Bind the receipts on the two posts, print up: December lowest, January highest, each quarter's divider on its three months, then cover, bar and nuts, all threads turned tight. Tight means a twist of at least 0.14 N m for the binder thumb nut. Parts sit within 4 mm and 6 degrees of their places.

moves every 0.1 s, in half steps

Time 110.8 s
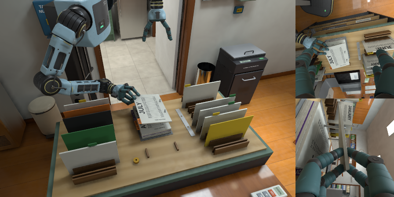C540 R481662443587499451506401511000t519493629i519508631m481508630r481493630e386622424 L509598484501597477600500506112t519566631i519434631m481434631r481566631e498540573

R497532502
R498520501
hold
hold
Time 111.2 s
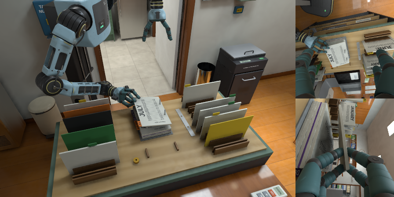C540 R481665443587500451506401511000t519493629i519508631m481508630r481493630e387623426 L509598484501597477600500506112t519566631i519434631m481434631r481566631e498540573

hold
hold
Rt500514493i500474484m500475485r500523486
Rt500499500i500500501m500499500r500500499
Rt500498500i500502500m500502500r500498500
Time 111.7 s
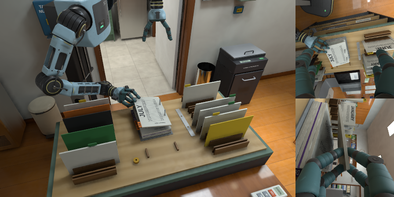C540 R481665443587500451506401511000t519492630i519509631m481509631r481492630e387623426 L509598484501597477600500506112t519566631i519434631m481434631r481566631e498540573

Rt500496500i500504500m500504500r500496500
Rt500494500i500506499m500506499r500495500
Rt500493501i500507499m500506500r500494500
Rt500495501i500505499r500494500
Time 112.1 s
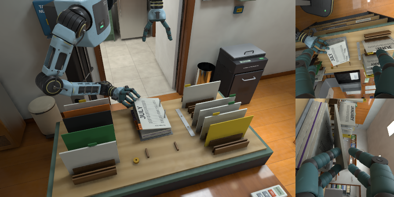C540 R481665443587500451506401511014t519485630i519516631m481515631r481485631e387623426 L509598484501597477600500506112t519566631i519434631m481434631r481566631e498540573

Ri500502500
Rt500499501r500497500
R498498501i500499500m500499500r500499500
R498496501t500504499i500493498m500493498r500508498
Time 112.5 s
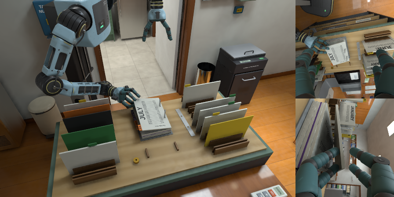C540 R481665443587500451506401511017t519483631i519516631m481516631r481481631e387623426 L509598484501597477600500506112t519566631i519434631m481434631r481566631e498540573

R498494501t500509496i500487495m500487495r500515495
R487494507i500487495m500487495r500515495
R469496515t500505499i500493498m500493498r500509498
R449498522t500501500i500499500m500499500r500503499
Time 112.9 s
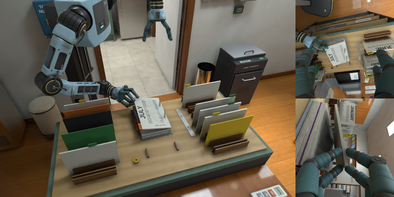C540 R479665444587500451506401511003t519489629i519509629m481506628r481490629e386623426 L509598484501597477600500506112t519566631i519434631m481434631r481566631e498540573

R433498526t500499501i500501501m500502501r500501500
R433494531502494499500t500500501m500503502
R446486534502486496500t500494502i500509503m500510503r500492503
R459478539502474496500i500508502
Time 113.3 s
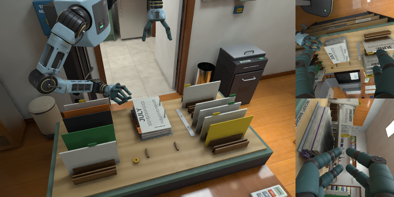C540 R468663449589500455505401510009t519486631i519512630m481512630r481488630e382620425 L509597485501597477600500506112t519566631i519434631m481434631r481566631e498540573

R464470546503464493500t500496501
R463464549503456493500
R461462548503452493500
R460462546501450494500
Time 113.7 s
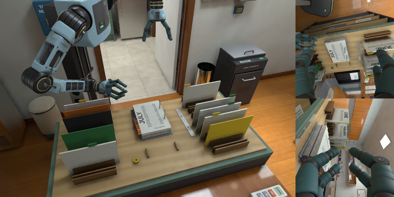C540 R463658457597497478499400509016t519483631i519516631m481516631r481484631e381613417 L509598484501597477600500506112t519566631i519434631m481434631r481566631e498540573

R460460544501452494500
R460460541498452494500
R458460538498452494500
R456462532495450496500
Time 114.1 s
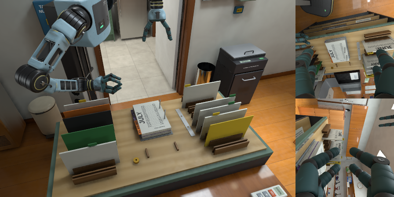C540 R456651464600495505494400508016t519483631i519516631m481517631r481484631e384604408 L509598484501597477600500506112t519566631i519434631m481434631r481566631e498540573

R455462527493450497500
R452462520492452499500
R452462515490452500500
R450462509487454499500
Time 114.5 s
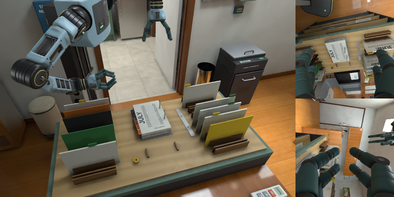C540 R448645467594496533492401511016t519483631i519516631m481517631r481484631e391593398 L509598484501597477600500506112t519566631i519434631m481434631r481566631e498540573

R447462501484454502500
R444464494481456501500
R442464485477456502500
R440466474474460504500
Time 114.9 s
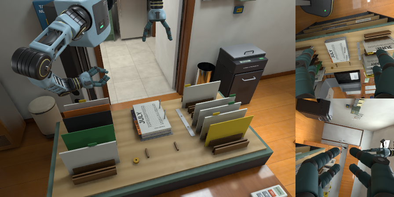C540 R440640467585501553490402518016t519483631i519516631m481517631r481484631e402579392 L509598484501597477600500506112t519566631i519434631m481434631r481566631e498540573

R439468463471462504500
R437470454468466503500
R436472445462470502500
R436474438460474502500
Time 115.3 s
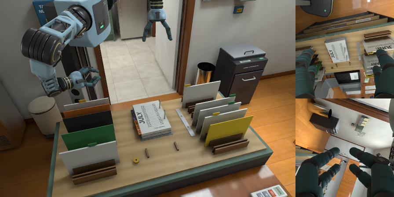C540 R428635458570517569487408536016t519483631i519516631m481517631r481484631e417563390 L509598484501597477600500506112t519566631i519434631m481434631r481566631e498540573

R435478431458478503500
R435482426455482503500
R434484422454486501500
R436488418453488500500
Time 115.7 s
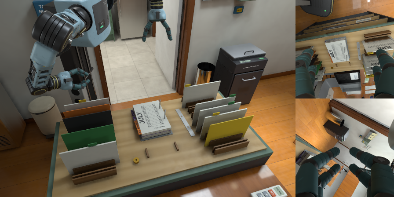C540 R419632447563534570484417554016t519483631i519516631m481517631r481484631e427553393 L509598484501597477600500506112t519566631i519434631m481434631r481566631e498540573

R438490417453490500500
R438494417452492498500
R439498418452494498500
R443502421452496495500
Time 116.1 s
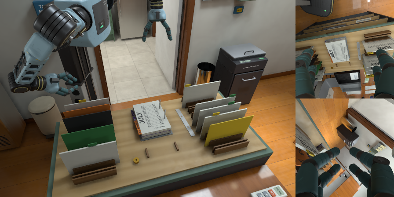C540 R408631431559554560480437575016t519483631i519516631m481517631r481484631e430549394 L509598484501597477600500506112t519566631i519434631m481434631r481566631e498540573

R445506421452498495500
R448510424451498493500
R451516429450500492500
R458524434449500490500
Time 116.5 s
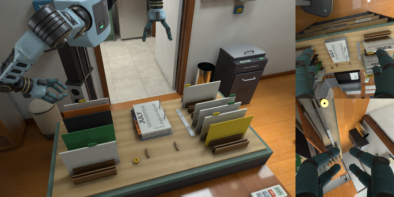C540 R400633418561566545477461589016t519483631i519516631m481517631r481484631e426549393 L509598484501597477600500506112t519566631i519434631m481434631r481566631e498540573

R464534440450500489500
R474546447452500488500
R487558455453500487500
R498562467459500488500
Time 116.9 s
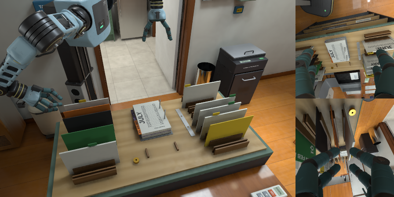C540 R396641409565571527474487596016t519483631i519516631m481517631r481484631e420553392 L509598484501597477600500506112t519566631i519434631m481434631r481566631e498540573

R506558478469500491500
R507542490478500494500
R505524496
hold
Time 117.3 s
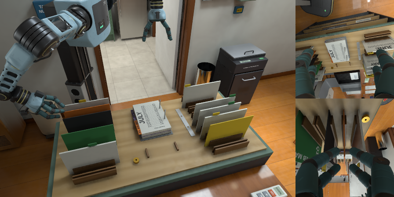C540 R397648406568571519474500596016t519483631i519516631m481517631r481484631e415556391 L509598484501597477600500506112t519566631i519434631m481434631r481566631e498540573

hold
hold
hold
R508508504
R517520507
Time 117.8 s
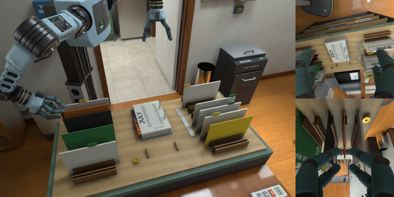C540 R398649406568571518474500597016t519483631i519516631m481517631r481484631e415556391 L509598484501597477600500506112t519566631i519434631m481434631r481566631e498540573

R529530509
R531534509
R529530509
R523524508500502500500
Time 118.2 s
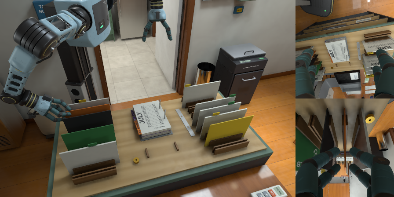C540 R403653407568571519474500597016t519483631i519516631m481517631r481484631e414557391 L509598484501597477600500506112t519566631i519434631m481434631r481566631e498540573

R515514507
hold
hold
Rt500505500i500495500m500495500r500506500
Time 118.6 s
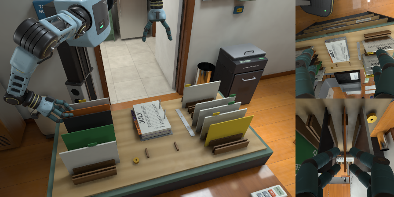C540 R405655408568571518475500597016t519484631i519516631m481517631r481484631e414557391 L509598484501597477600500506112t519566631i519434631m481434631r481566631e498540573

hold
Rt500505500
Rt500505500i500495500m500495500r500506500
Rt500505500i500495500m500495500r500506500
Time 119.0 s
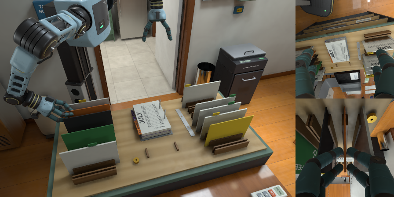C540 R405655408568571518475500597004t519490631i519511631m481511631r481490631e414557391 L509598484501597477600500506112t519566631i519434631m481434631r481566631e498540573

Rt500505500i500495500m500495500r500506500
R497496502t500505500i500495500m500495500
R498480501t500506497i500491496m500491496r500510495
R498460501t500518489i500473483m500473483r500527482
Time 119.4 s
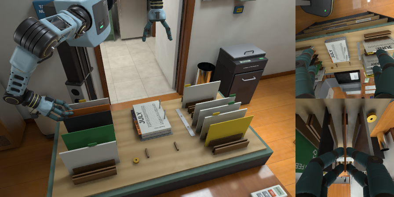C540 R405654408568571518475500597000t519493631i519508631m481508631r481493632e415557391 L509598484501597477600500506112t519566631i519434631m481434631r481566631e498540573

R500430503t500527480i500460467m500460467r500540466
R502410503502500499500t500529478i500458462m500458462r500542461
R518404502511502492500i500459463
R539414499522504486500t500528480m500459463
